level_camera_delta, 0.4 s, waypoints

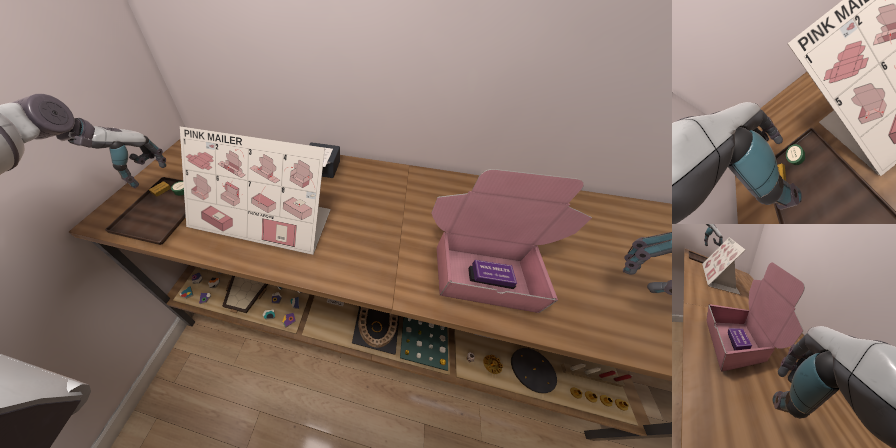R 654 487 281, -17 98 11, -49 -18 85, 28, tips 21 34 153, 30 82 155, 6 82 155. L -574 498 648, 1 100 0, -40 0 -92, 55, tips 21 -6 153, 21 -109 155, 9 -55 93. Base. Head 14 49. Camera 637, 0 75 66, 100 0 0

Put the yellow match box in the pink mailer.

R500500500500500500501t500499500i500500500m500501500 L449567560501518501501t500499500i500501500m500500500 B500500500
